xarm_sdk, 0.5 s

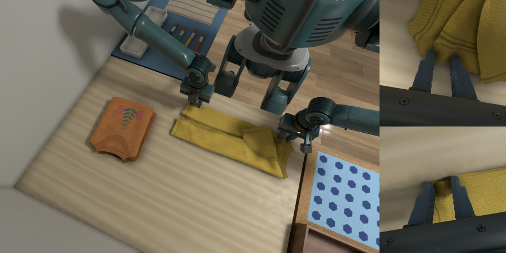R 271 -203 18, 0 0 -100, 0 100 0, 23. L 274 153 17, 0 1 -100, 1 -100 -1, 22. Base. Camera 628 -90 684, -35 -13 -93, -39 92 1
right.set_servo_cartesian([271.2, -203.1, 17.9, -179.8, -0.2, 179.8])
right.set_gripper_position(181)
left.set_servo_cartesian([273.5, 153.0, 16.9, -179.5, 0.0, 0.4])
left.set_gripper_position(171)
base.move(0.0, 0.0, 0.0)

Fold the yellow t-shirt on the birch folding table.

right.set_servo_cartesian([271.2, -207.8, 17.9, -179.8, -0.3, 179.9])
right.set_gripper_position(234)
left.set_servo_cartesian([272.9, 158.6, 16.2, -179.6, 0.0, 0.4])
left.set_gripper_position(225)
base.move(-0.2, 0.1, 0.0)
